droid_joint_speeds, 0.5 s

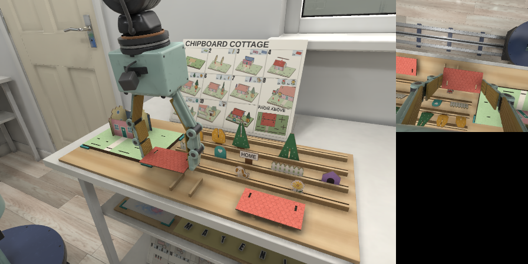R joints 71 38 113 6 26 104, 281 -670 77, 6 -3 -100, 0 100 -3, 118. Torso joints 18. Base. Camera -94 -961 382, 77 43 -47, 46 -89 -6

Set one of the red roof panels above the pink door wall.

[0.10, -0.22, 0.42, 1.30, -0.07, -1.32, 0.38, 0.000, 0.000, 0.000, 0.000]
